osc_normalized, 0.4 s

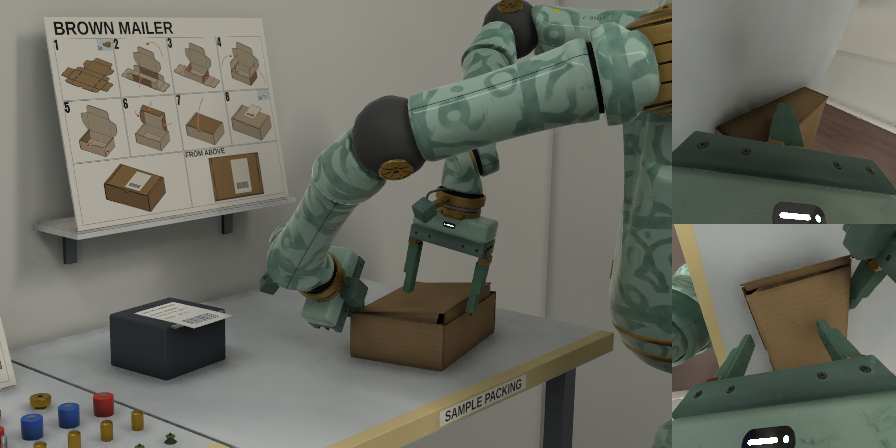R 394 -5 892, 18 0 -98, 98 -4 18, 88. L 517 -4 847, -10 -81 -58, -7 -57 82, 0. Base. Camera -97 1425 1280, 41 -89 -19, -91 -42 1

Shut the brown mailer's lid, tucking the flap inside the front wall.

[0.040, 0.000, -0.003, -0.006, -0.029, -0.001, -0.59, 0.000, 0.000, 0.000, 0.000, 0.000, 0.000, 1.00, 0.000, 0.000, 0.000]
